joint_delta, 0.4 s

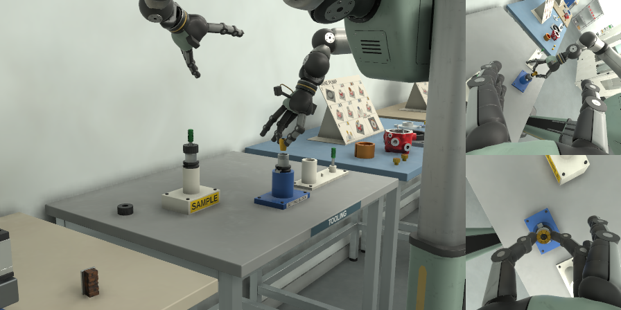R joints 70 24 -85 102 -64 -11 160, 458 68 1044, 0 45 -89, 100 1 0, 19, tips 0 -19 145, 23 78 145, 0 18 147, -23 78 145. L joints 48 108 -55 124 -20 43 -156, 440 303 1301, 35 -82 -46, -56 -57 60, 126, tips 0 76 145, 23 -74 147, 0 -74 147, -23 -74 147. Torso joints 922. Base. Camera -870 998 1369, 85 -48 -22, -50 -87 0

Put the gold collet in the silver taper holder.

R499495500499499498504485t500507498i500500500m500490497r500500500 B500500500
